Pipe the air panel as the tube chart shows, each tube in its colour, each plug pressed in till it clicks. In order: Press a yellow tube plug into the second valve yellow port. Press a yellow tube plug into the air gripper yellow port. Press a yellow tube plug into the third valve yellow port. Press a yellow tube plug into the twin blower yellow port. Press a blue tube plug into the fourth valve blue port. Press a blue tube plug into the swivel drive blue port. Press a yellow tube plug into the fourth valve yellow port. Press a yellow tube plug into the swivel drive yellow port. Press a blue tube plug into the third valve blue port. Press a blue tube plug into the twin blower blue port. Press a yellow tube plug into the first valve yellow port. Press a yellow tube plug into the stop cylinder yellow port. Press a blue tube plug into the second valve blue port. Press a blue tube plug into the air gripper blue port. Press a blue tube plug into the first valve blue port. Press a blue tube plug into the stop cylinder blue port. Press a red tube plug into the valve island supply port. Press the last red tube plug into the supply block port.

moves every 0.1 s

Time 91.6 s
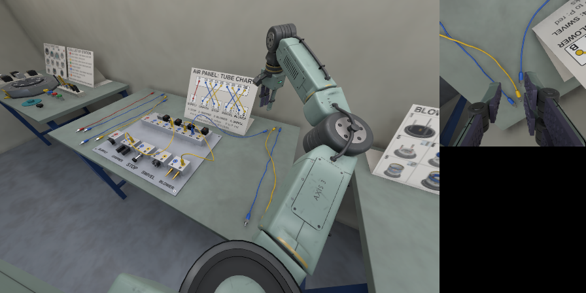C543 R553579401507599512455492589027e563552312

R507524511499499501500
R510536517498499501500
R513546522498499501500
R514550524499499501500
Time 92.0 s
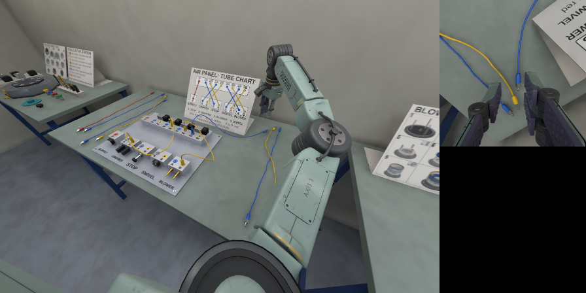C543 R557595409505599509454494589027e560559316

R514548522499499501500e486519515
R512541519499498500500e484514514
R508528513500499500500
R505518508
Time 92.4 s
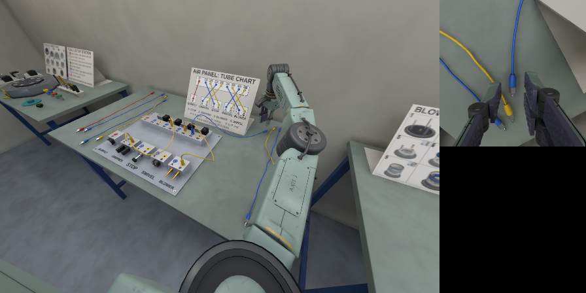C543 R562611416503600508453495588027e554566322

R503508505
hold
hold
hold
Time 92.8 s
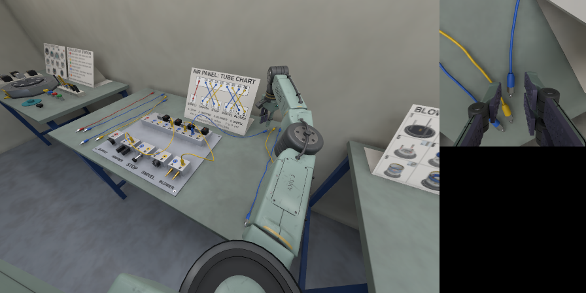C543 R562612417504600508453494588027e553567323

R502513501500499500500
R504526502499499500500
R504533502
R502531501
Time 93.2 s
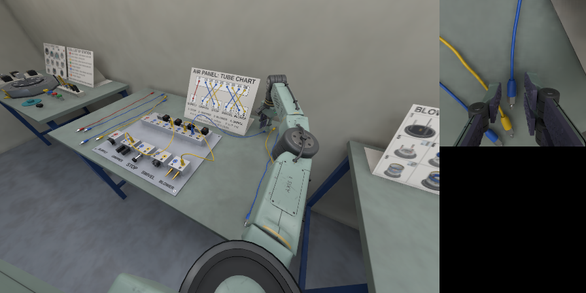C543 R563623417504600507452495588027e552572324

R501523500
R500513500
hold
hold
R500502500500500500474
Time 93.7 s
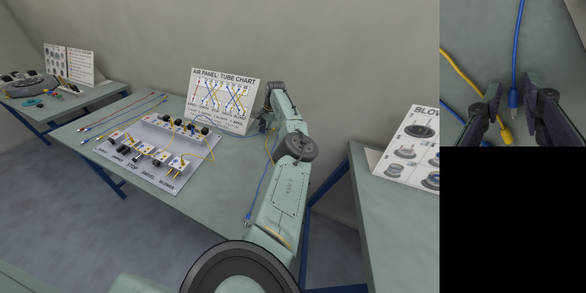C543 R564627417504600508452495588027e553576323

hold
hold
hold
hold
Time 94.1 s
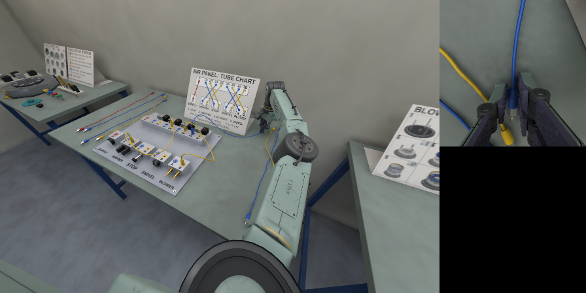C543 R564627417504600507452496588013e554576323

hold
hold
hold
hold
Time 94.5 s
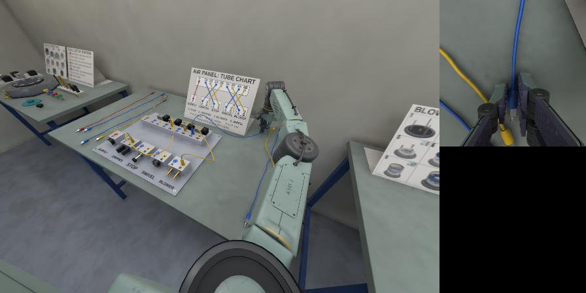C543 R564627417504600508452495588012e554576323

hold
R500496500
R500490499
R499481494
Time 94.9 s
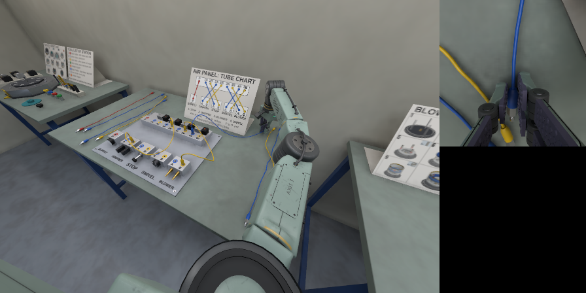C543 R563626417504600508452495588011e554575323

R497473487e516487489
R495467477e527484480
R493463466
R491461458499499501500
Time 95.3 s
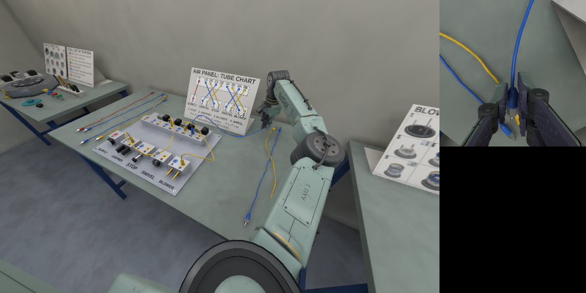C543 R561612408505600508452495588011e565569314

R489461455499497501500
R487458462501490500500e523484472
R487454474504482499500e515473476
R486448490507472498500e506467483
